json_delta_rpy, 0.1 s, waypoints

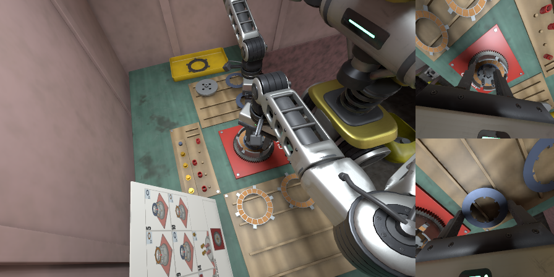R 258 -186 36, 0 0 -100, -40 -91 0, 97. L 327 46 104, 0 0 -100, 65 -76 0, 42. Base. Camera 505 312 599, -7 -54 -84, -96 26 -9

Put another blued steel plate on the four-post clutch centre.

{"right": {"position": {"x": 12.3, "y": 40.9, "z": 28.6}, "rotation": {"roll": 0.0, "pitch": 0.0, "yaw": 1.1}, "grip": 0.73}, "left": {"position": {"x": 19.4, "y": 48.5, "z": -10.4}, "rotation": {"roll": 0.1, "pitch": 0.0, "yaw": -0.8}}, "base": {"forward": -0.2, "left": 0.0, "turn_left": 0.0}}
